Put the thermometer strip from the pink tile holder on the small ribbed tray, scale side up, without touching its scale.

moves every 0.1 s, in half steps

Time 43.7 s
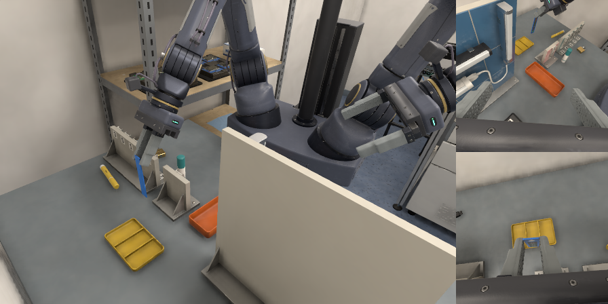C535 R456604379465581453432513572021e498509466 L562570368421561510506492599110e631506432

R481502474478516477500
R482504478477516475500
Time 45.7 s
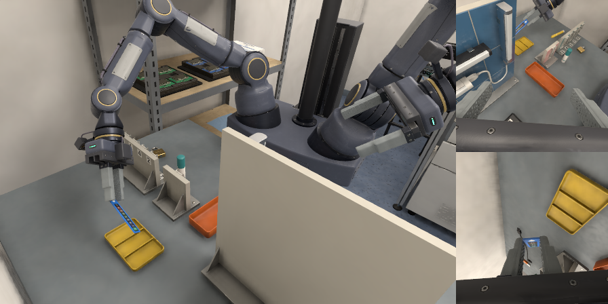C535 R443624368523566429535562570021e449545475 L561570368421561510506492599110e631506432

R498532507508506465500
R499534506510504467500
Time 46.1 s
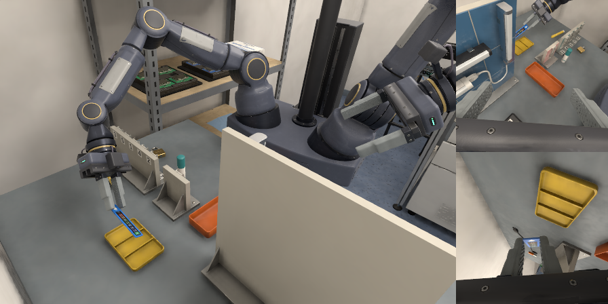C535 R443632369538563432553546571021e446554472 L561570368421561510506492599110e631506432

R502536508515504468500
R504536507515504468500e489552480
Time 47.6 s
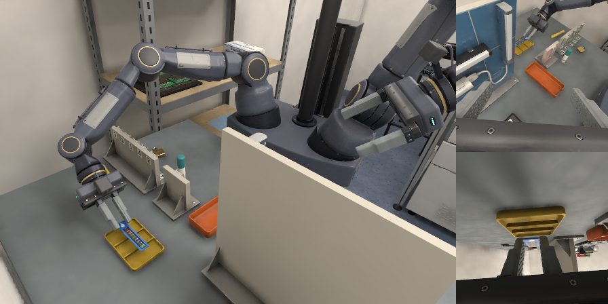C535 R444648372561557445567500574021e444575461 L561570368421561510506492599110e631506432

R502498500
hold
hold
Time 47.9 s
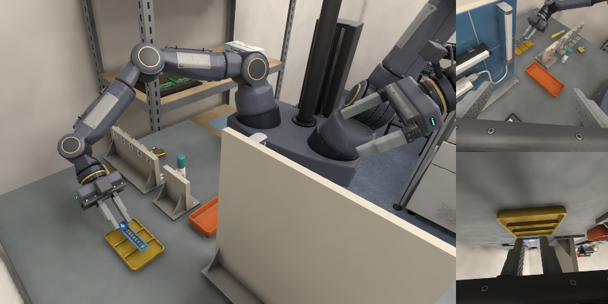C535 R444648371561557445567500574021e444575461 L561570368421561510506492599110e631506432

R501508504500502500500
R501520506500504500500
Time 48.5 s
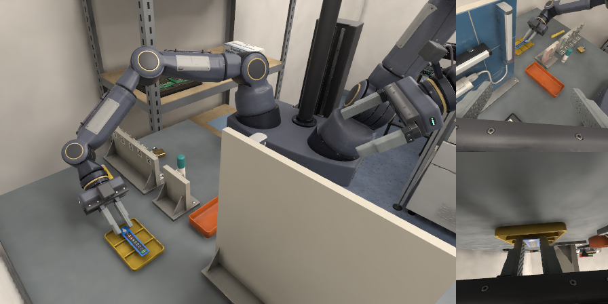C535 R444653372560557444568500573021e444578461 L561570368421561510506492599110e631506432

hold
R502500501
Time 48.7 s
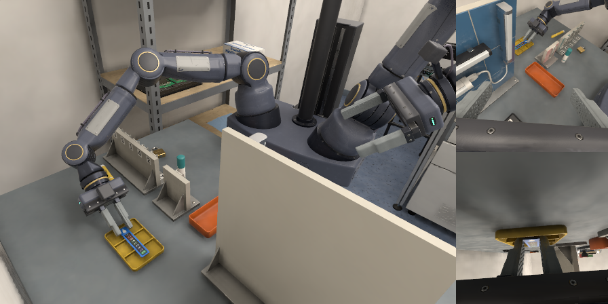C535 R444654372560557444568500573021e444578461 L561570368421561510506492599110e631506432

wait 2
R500498502500500500515
hold
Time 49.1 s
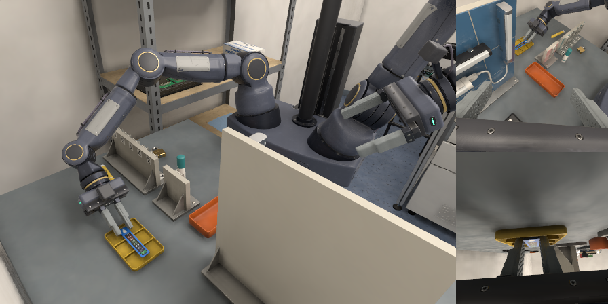C535 R444654372560557444568500573021e444578461 L561570368421561510506492599110e631506432

hold
hold
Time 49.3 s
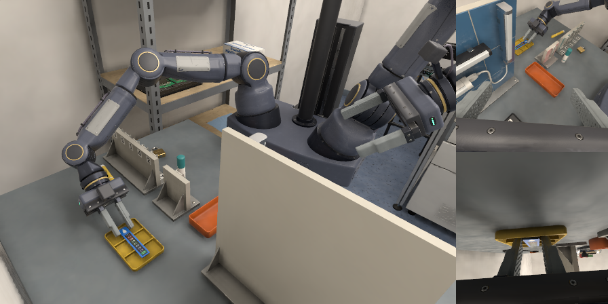C535 R444654372560557444568500573034e444578461 L561570368421561510506492599110e631506432

hold
hold
R500496502
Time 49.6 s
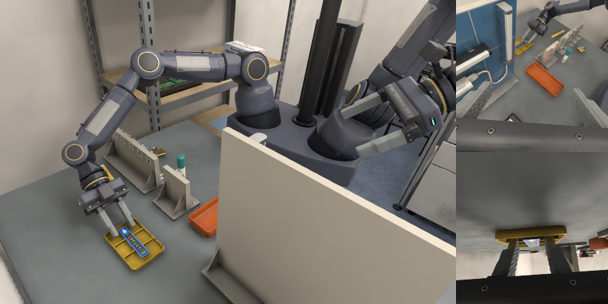C535 R444654372560557444568500573036e444578461 L561570368421561510506492599110e631506432

R499488502
R495476505500500502524
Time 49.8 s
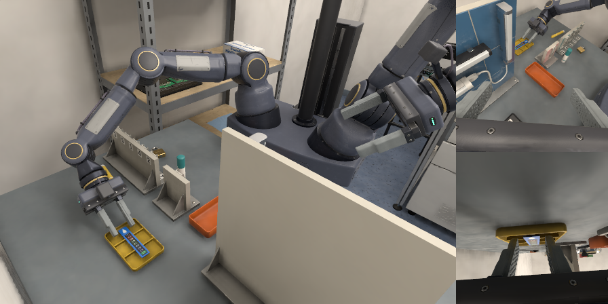C535 R444652372560557444568500573036e444578461 L561570368421561510506492599110e631506432

R489458513503500505500
R482444521509500510500
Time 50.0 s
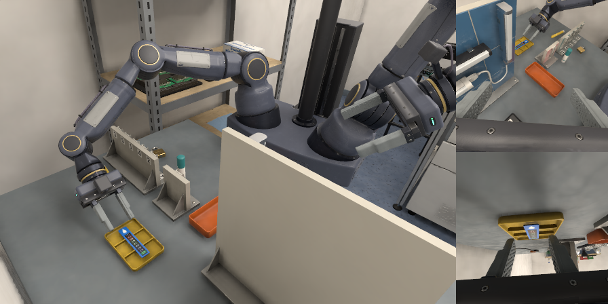C535 R442647374558560445568501573053e444573463 L561570368421561510506492599110e631506432

R477444524514500515500
R474446527517500519500
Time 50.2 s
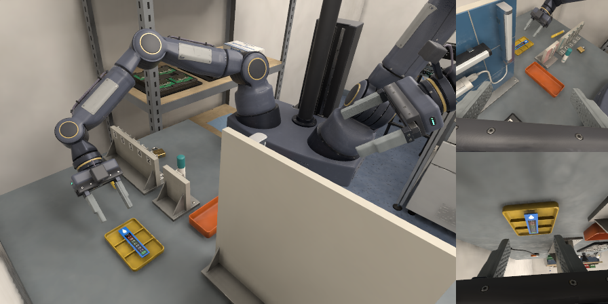C535 R439641377554566449568501573060e445566464 L561570368421561510506492599110e631506432

R470446530517500519500
R469448532516500517500
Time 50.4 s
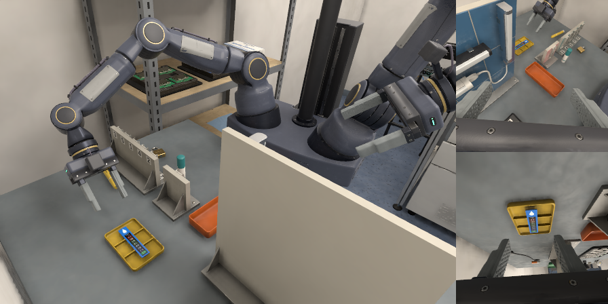C535 R435635380549573453568501573060e447558464 L561570368421561510506492599110e631506432

R476458527511500512500
R482470519
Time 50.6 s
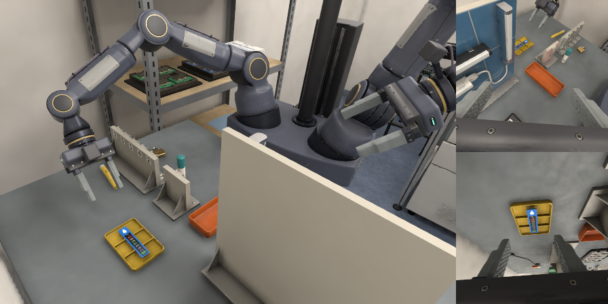C535 R433631382547576455569501573060e449554465 L561570368421561510506492599110e631506432

R492486510
hold
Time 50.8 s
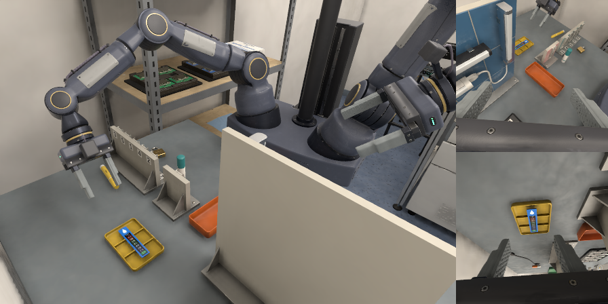C535 R432630383547576455569501573060e449553465 L561570368421561510506492599110e631506432

hold
hold
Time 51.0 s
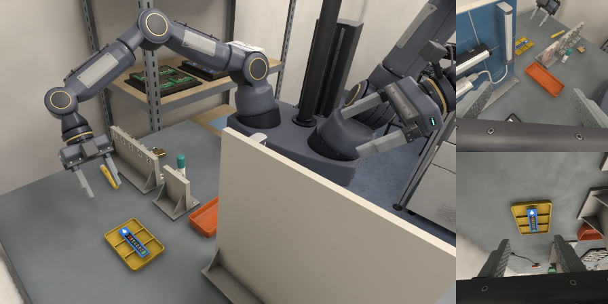C535 R432630383547576455568501573060e449553465 L561570368421561510506492599110e631506432

hold
hold
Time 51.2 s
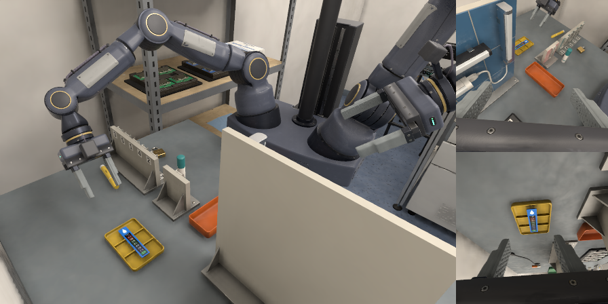C535 R432630383547576455568501573060e449553465 L561570368421561510506492599110e631506432

hold
hold
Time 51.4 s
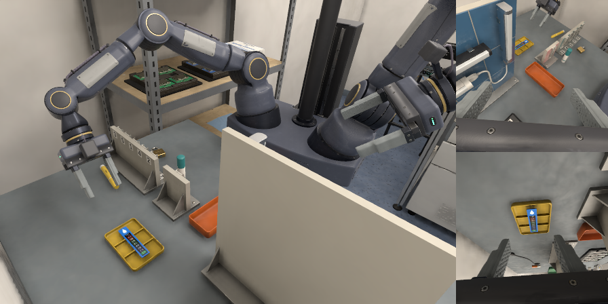C535 R432630383547576455568501573060e449553465 L561570368421561510506492599110e631506432

done
